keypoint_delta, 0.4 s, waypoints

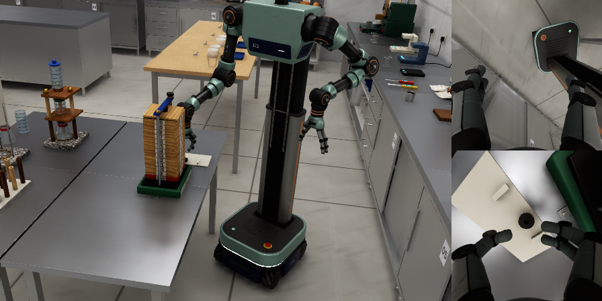R -165 1026 1973, 0 100 0, -70 0 -72, 42, tips 0 -30 130, 12 29 131, -12 29 130. L 448 878 1828, 0 100 0, -61 0 79, 126, tips 0 75 145, 12 -74 147, -12 -74 147. Base. Camera 1085, 2 45 89, 100 -4 0

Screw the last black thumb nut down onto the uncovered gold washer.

R498549500503499503497499497t500499500i500501500m500500500 L500500500
